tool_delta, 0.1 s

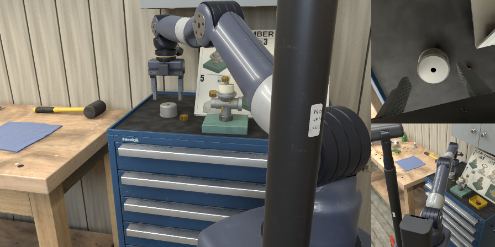R -66 299 1101, 0 100 1, 98 0 -18, 74. Base. Camera 366, -1 34 94, 100 2 0

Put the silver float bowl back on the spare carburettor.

R499501516500500500500
